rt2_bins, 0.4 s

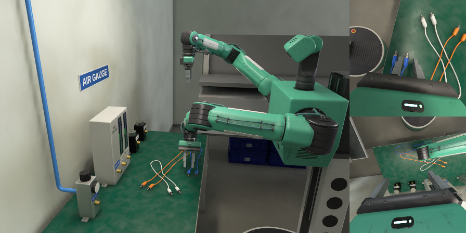R 554 -253 445, 0 0 -100, 0 100 0, 110. L 528 -48 48, 0 53 -85, 100 2 0, 28. Camera 455 1135 734, 12 -93 -34, -99 -12 1

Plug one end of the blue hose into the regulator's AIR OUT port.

0 128 128 128 128 128 128 0 127 127 107 128 130 126 189
